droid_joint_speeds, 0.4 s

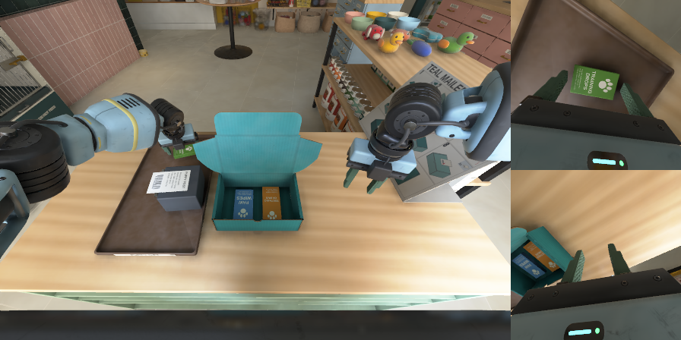R joints 141 50 -121 114 -82 73 -102, 468 -255 153, 0 0 -100, -33 -94 0, 44. L joints 112 21 -112 48 -95 55 -129, 727 274 29, 33 12 -94, 31 -95 -1, 98. Torso joints 391. Base. Head 0 50. Camera 197 0 539, 64 0 -77, 0 -100 0

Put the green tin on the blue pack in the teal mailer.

[0.00, 0.00, 0.00, -0.01, 0.00, 0.00, 0.00, 0.60, -0.05, -0.03, 0.00, -0.07, 0.00, -0.03, -0.03, 0.11, 0.000, 0.000, 0.000, 0.000, 0.00, 0.00]
